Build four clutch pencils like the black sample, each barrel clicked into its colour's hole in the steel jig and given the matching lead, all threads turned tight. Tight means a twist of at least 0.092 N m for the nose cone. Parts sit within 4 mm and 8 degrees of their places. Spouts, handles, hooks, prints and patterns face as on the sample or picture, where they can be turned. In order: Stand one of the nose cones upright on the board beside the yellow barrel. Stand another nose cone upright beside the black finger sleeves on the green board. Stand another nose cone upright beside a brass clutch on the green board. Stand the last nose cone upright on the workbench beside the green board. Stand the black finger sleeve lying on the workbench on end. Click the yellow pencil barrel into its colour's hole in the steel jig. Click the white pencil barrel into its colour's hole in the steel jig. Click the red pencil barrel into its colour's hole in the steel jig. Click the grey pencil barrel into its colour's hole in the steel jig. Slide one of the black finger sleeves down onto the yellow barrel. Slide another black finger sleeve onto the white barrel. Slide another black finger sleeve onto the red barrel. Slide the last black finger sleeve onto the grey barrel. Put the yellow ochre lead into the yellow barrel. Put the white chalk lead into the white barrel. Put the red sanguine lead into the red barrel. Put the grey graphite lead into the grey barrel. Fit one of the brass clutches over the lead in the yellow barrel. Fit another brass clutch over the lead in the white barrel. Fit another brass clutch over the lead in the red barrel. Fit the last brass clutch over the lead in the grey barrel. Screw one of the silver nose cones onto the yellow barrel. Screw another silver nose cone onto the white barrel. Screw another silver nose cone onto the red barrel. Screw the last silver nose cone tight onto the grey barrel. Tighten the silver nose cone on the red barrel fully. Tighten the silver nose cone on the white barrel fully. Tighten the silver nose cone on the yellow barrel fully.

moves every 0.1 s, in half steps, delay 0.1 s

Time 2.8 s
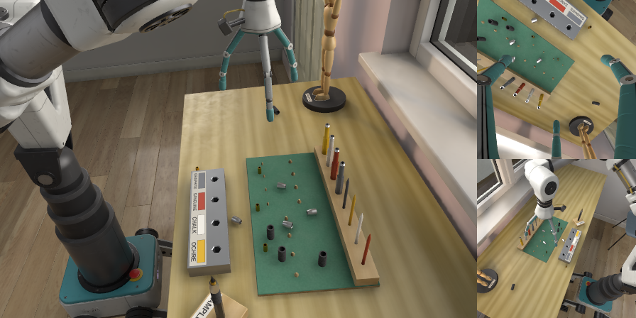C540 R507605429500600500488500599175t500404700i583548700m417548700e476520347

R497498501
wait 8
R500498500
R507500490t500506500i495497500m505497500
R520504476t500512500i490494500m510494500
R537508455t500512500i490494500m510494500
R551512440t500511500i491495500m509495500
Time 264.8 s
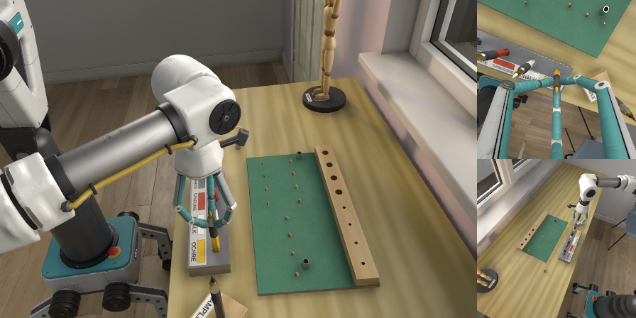C540 R478637367500600500484500401011t500488698i511506698m491506699e411567309

R497496501500558500500e496492498
R497498501500558500500i481491492m518489492
R499496502500558500500
R499498502500558500500
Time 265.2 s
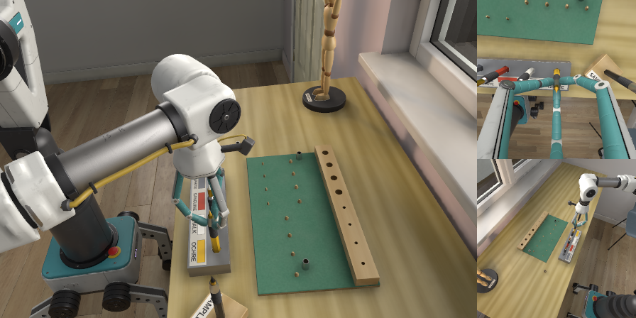C540 R478637367500600500453500412010t500488698i511506698m490506699e411566309

R499498502500558500500
R496498503500558500500
R496498503498558499500
R497496501498558499500
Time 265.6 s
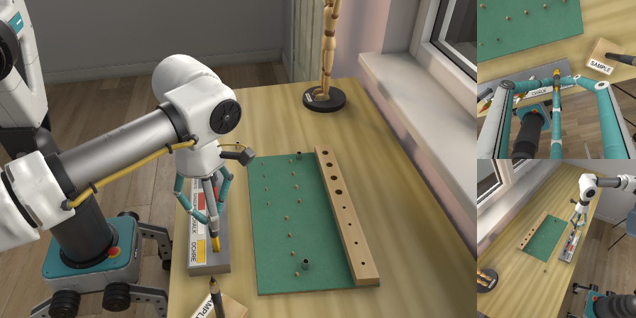C540 R478637367500600500427500432010t500488698i511506698m490506699e411566309

R497496501500558500500
R499498502501558498500
R499498502501558498500
R499498502500558500500
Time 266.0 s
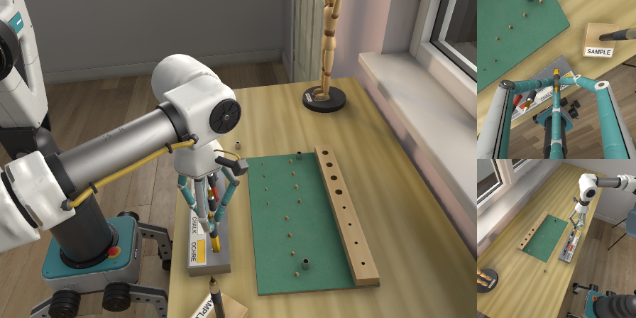C540 R478637367500600500409500460010t500488698i511506698m490506699e411567309

R497498501500558500500
R496498503500558500500
R496496503500556500500
R496496503500556500500
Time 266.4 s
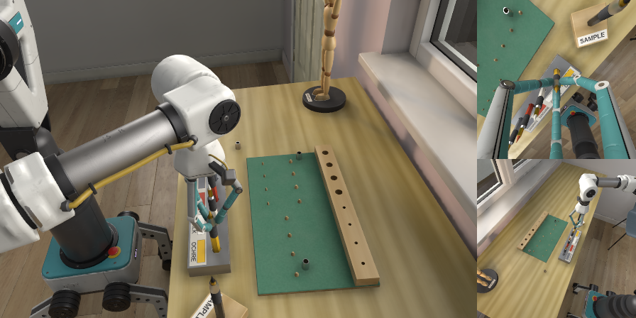C540 R478637367500600500400500492010t500488698i511506698m490506699e411567309

R499498502500558500500
R499498502500558500500
R499498502498558499500
R499498502498558499500
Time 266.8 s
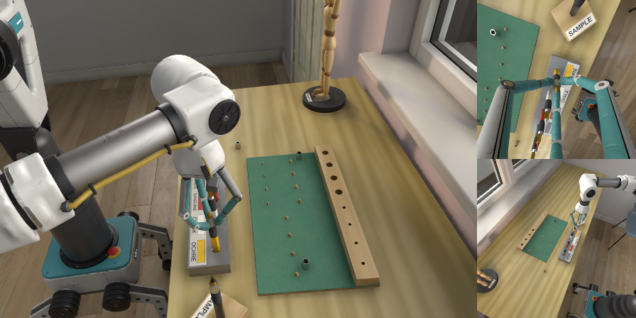C540 R478637367500600500403500524010t500488698i511506698m490506699e411567309

R496498503500558500500
R496498503500558500500e498496499
R496498503500558500500
R497496501500558500500
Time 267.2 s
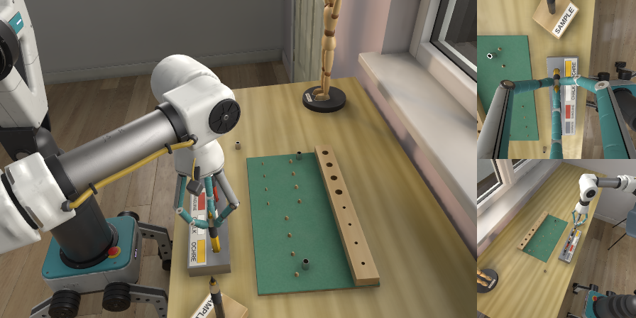C540 R478637367500600500416500555010t500488698i511506698m490506699e411567309

R499498502500558500500
R499498502500558500500
R499498502500558500500
R497498501500558500500
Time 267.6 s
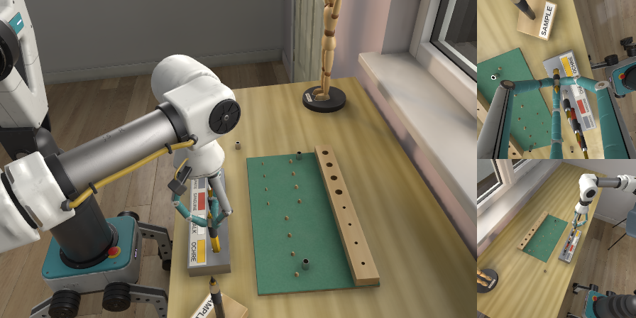C540 R478637367500600500439500579010t500488698i511506698m490506699e411567309

R497498501500558500500
R496498503500558500500
R496498503500558500500
R498498504500558500500i480491492
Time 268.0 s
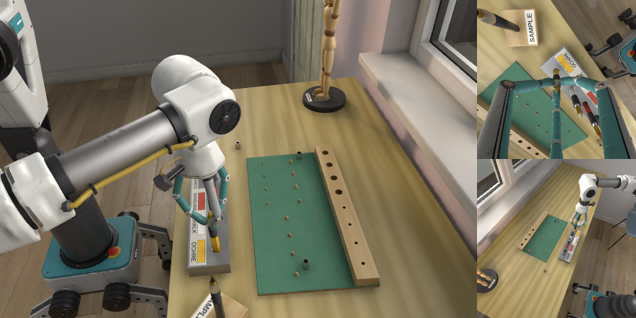C540 R478637367500600500468500595010t500488698i511506698m490505699e411567309

R499496502500558500500
R499498502500556500500
R499498502498558499500e498496499
R497498501498558499500
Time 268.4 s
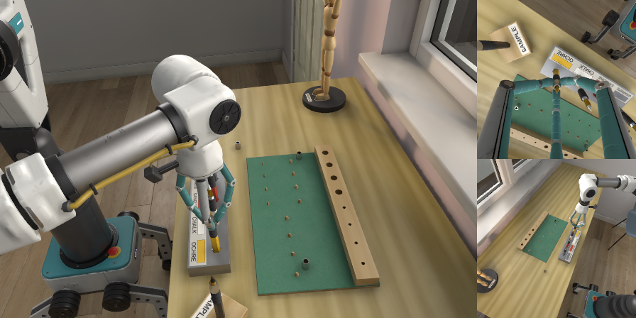C540 R478637367500600500500500600010t500488698i511506698m490505699e411567309

R496498503500558500500
R496498503500558500500m519490492
R497498501500558500500
R499498502500558500500
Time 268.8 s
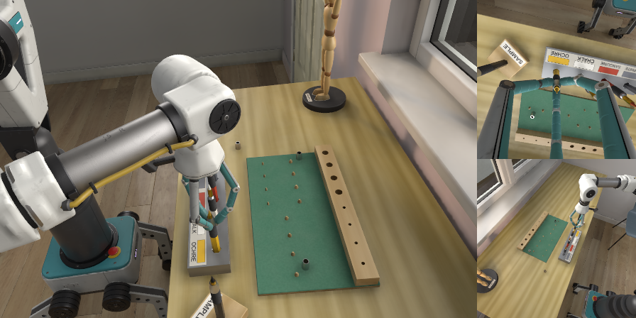C540 R478637367500600500533500594010t500488698i510506698m490506699e411567309

R499498502500558500500
R499498502501554498500
R498498504501538498500
R496498503500522500500
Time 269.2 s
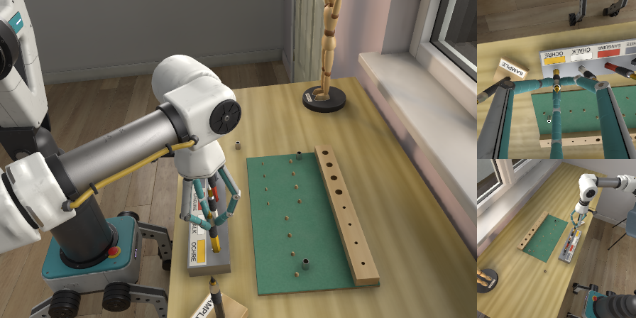C540 R478637367500600500561500579010t500488698i511506698m490506699e411567309

hold
hold
hold
hold
